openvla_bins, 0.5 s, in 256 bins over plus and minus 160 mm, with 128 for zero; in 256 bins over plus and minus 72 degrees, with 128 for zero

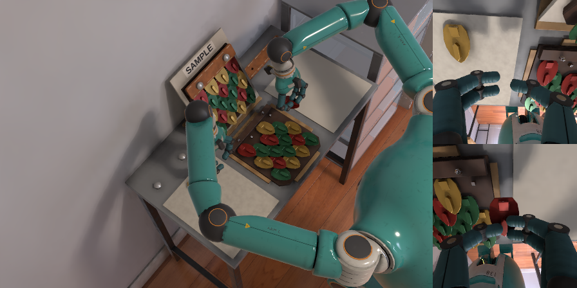R 236 -123 1715, 26 57 78, 63 -71 31, 4, tips 0 -11 129, 12 10 130, -12 10 130. L 18 55 1642, 27 57 77, 63 -71 31, 14, tips 0 16 129, 12 -15 130, -12 -15 130. Base. Camera 1546, -9 -46 -88

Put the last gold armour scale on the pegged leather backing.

97 153 129 128 128 128 0 128 128 128 128 128 128 128 128 128 75 170 132 129 129 130 31 128 128 128 128 128 128 128 128 128 128 128 128
